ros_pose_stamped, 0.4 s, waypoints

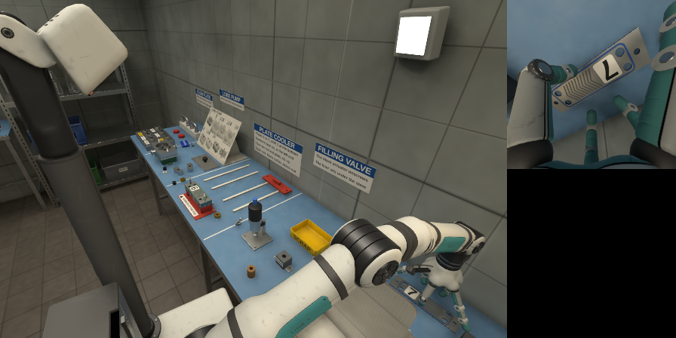R 763 -42 40, 0 0 -100, 99 17 0, 74, tips 0 -45 147, 112 -36 130, 26 36 146, -26 37 146, -109 -35 133. Base. Camera 47 -207 786, 39 77 -51, 89 -45 0
pose: {position: {x: 0.7628, y: -0.0419, z: 0.0404}, orientation: {x: -0.644, y: -0.765, z: 0.000, w: 0.001}}
gripper: {position: 0.0736}
thumb: {thumb_x: 0.0000, thumb_y: -0.0445, thumb_z: 0.1468}
index: {index_x: 0.1120, index_y: -0.0364, index_z: 0.1296}
middle: {middle_x: 0.0264, middle_y: 0.0360, middle_z: 0.1463}
ring: {ring_x: -0.0265, ring_y: 0.0368, ring_z: 0.1463}
little: {little_x: -0.1088, little_y: -0.0350, little_z: 0.1330}
base: {forward: 0.0000, left: 0.0000, turn_left: 0.000}

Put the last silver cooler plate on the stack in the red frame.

pose: {position: {x: 0.7630, y: -0.0416, z: 0.0143}, orientation: {x: -0.644, y: -0.765, z: 0.000, w: 0.001}}
thumb: {thumb_x: 0.0000, thumb_y: -0.0454, thumb_z: 0.1467}
index: {index_x: 0.1123, index_y: -0.0364, index_z: 0.1294}
middle: {middle_x: 0.0258, middle_y: 0.0361, middle_z: 0.1463}
ring: {ring_x: -0.0266, ring_y: 0.0369, ring_z: 0.1463}
little: {little_x: -0.1126, little_y: -0.0364, little_z: 0.1292}
base: {forward: -0.0001, left: 0.0002, turn_left: 0.000}
